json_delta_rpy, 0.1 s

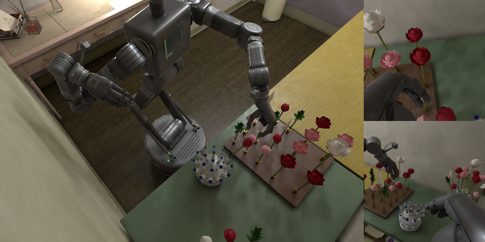R 95 -376 419, 27 44 -86, 96 -10 25, 96, tips 15 -12 123, 21 106 124, 4 106 125, -13 107 122, -28 104 102. L 572 -136 267, -14 -45 -88, -98 -4 18, 38, tips 15 -20 124, 24 -73 125, 6 -73 125, -10 -42 58, -22 -41 52. Base. Camera 638 -699 1092, -35 43 -83, 81 58 -3

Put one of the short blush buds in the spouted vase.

{"left": {"position": {"x": -5.7, "y": 10.3, "z": 1.7}, "rotation": {"roll": 3.3, "pitch": -0.3, "yaw": 2.0}, "grip": 0.53, "ring": {"ring_x": 0.1, "ring_y": 3.0, "ring_z": 2.0}, "little": {"little_x": 0.8, "little_y": 1.9, "little_z": 3.4}}}
